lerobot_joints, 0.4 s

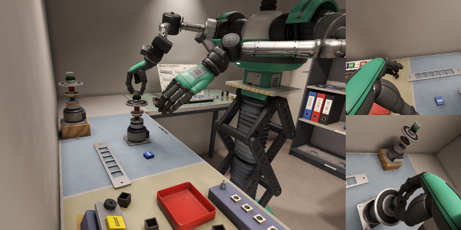R joints 101 33 -113 99 62 -88 120, 523 -167 225, 0 0 -100, 63 -77 0, 27, tips 17 25 124, 24 67 125, 5 66 125, -9 41 57, -22 40 52. L joints 69 62 -78 119 -137 54 -87, 506 135 252, 13 -46 -88, -97 -26 0, 96, tips 15 12 123, 21 -106 124, 4 -106 125, -13 -107 122, -28 -104 102. Torso joints 349. Base. Camera 798 660 408, -46 -83 -31, -88 47 5
{"right_j1.pos": 101.4, "right_j2.pos": 33.5, "right_j3.pos": -113.0, "right_j4.pos": 98.7, "right_j5.pos": 62.1, "right_j6.pos": -88.4, "right_j7.pos": 119.5, "right_grip.pos": 28, "right_thumb_x.pos": 16.7, "right_thumb_y.pos": 24.8, "right_thumb_z.pos": 124.1, "right_index_x.pos": 24.1, "right_index_y.pos": 67.4, "right_index_z.pos": 125.2, "right_middle_x.pos": 5.0, "right_middle_y.pos": 66.2, "right_middle_z.pos": 125.0, "right_ring_x.pos": -9.3, "right_ring_y.pos": 41.2, "right_ring_z.pos": 56.8, "right_little_x.pos": -21.9, "right_little_y.pos": 40.4, "right_little_z.pos": 51.6, "left_j1.pos": 69.0, "left_j2.pos": 62.4, "left_j3.pos": -78.0, "left_j4.pos": 119.4, "left_j5.pos": -136.8, "left_j6.pos": 54.1, "left_j7.pos": -87.3, "left_grip.pos": 100, "left_thumb_x.pos": 15.0, "left_thumb_y.pos": 12.0, "left_thumb_z.pos": 123.1, "left_index_x.pos": 21.1, "left_index_y.pos": -105.6, "left_index_z.pos": 124.2, "left_middle_x.pos": 4.0, "left_middle_y.pos": -106.2, "left_middle_z.pos": 125.3, "left_ring_x.pos": -12.5, "left_ring_y.pos": -106.9, "left_ring_z.pos": 121.5, "left_little_x.pos": -28.2, "left_little_y.pos": -104.4, "left_little_z.pos": 102.2, "t1.pos": 349.1, "forward.pos": 0.0, "left.pos": 0.0, "turn_left.pos": 0.0}

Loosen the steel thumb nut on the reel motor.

{"right_j1.pos": 101.4, "right_j2.pos": 33.5, "right_j3.pos": -113.0, "right_j4.pos": 98.7, "right_j5.pos": 62.1, "right_j6.pos": -88.4, "right_j7.pos": 119.5, "right_grip.pos": 39, "right_thumb_x.pos": 15.5, "right_thumb_y.pos": 20.4, "right_thumb_z.pos": 124.1, "right_index_x.pos": 24.1, "right_index_y.pos": 72.7, "right_index_z.pos": 125.2, "right_middle_x.pos": 6.0, "right_middle_y.pos": 72.2, "right_middle_z.pos": 125.0, "right_ring_x.pos": -9.9, "right_ring_y.pos": 40.3, "right_ring_z.pos": 64.7, "right_little_x.pos": -20.9, "right_little_y.pos": 39.5, "right_little_z.pos": 56.6, "left_j1.pos": 69.0, "left_j2.pos": 62.4, "left_j3.pos": -78.0, "left_j4.pos": 119.4, "left_j5.pos": -136.8, "left_j6.pos": 54.1, "left_j7.pos": -87.3, "left_grip.pos": 100, "left_thumb_x.pos": 15.0, "left_thumb_y.pos": 12.0, "left_thumb_z.pos": 123.1, "left_index_x.pos": 21.1, "left_index_y.pos": -105.6, "left_index_z.pos": 124.2, "left_middle_x.pos": 3.9, "left_middle_y.pos": -106.2, "left_middle_z.pos": 125.3, "left_ring_x.pos": -12.6, "left_ring_y.pos": -106.9, "left_ring_z.pos": 121.5, "left_little_x.pos": -28.2, "left_little_y.pos": -104.4, "left_little_z.pos": 102.2, "t1.pos": 349.1, "forward.pos": 0.1, "left.pos": -0.1, "turn_left.pos": 0.0}
